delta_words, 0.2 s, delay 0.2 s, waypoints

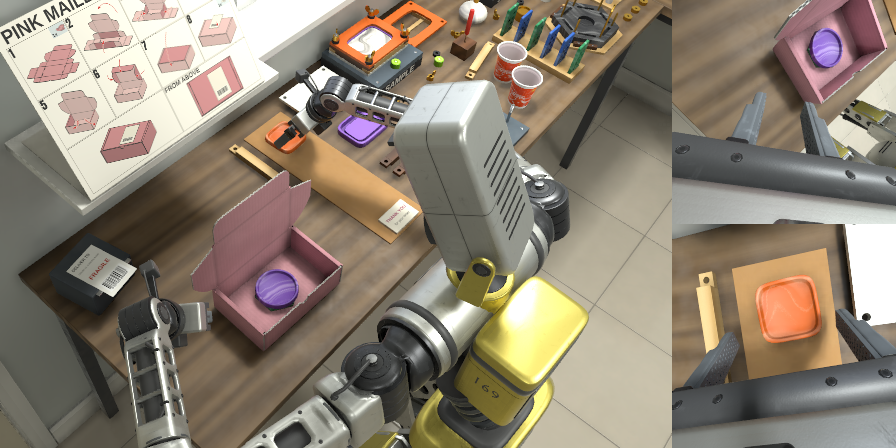R -1 1242 1197, -41 87 29, 60 2 80, 108. L -164 1123 612, 22 84 50, 97 -26 1, 40. Base. Camera 1303, 6 80 59, 100 -8 0

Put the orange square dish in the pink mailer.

R left 10 down 20 away 10 L near 1 tipaway 0 B501500500
